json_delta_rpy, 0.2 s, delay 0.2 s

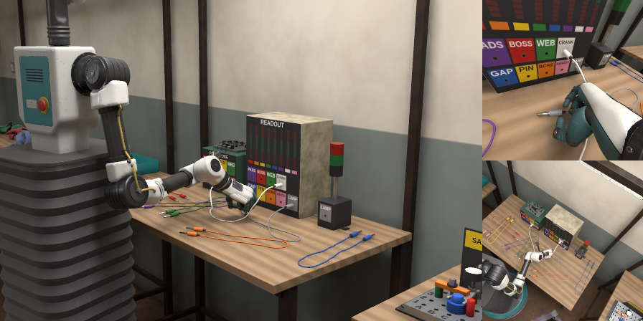R 440 -341 876, 39 24 -89, 53 -85 0, 12, tips 18 28 106, 17 66 108, 6 43 74, -10 40 66, -21 39 59. Base. Camera -1027 -1400 1435, 79 57 -21, 59 -81 0

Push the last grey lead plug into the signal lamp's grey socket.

{"arm": {"position": {"x": 2.7, "y": 0.6, "z": -10.3}, "rotation": {"roll": 0.1, "pitch": -0.1, "yaw": 0.5}}}
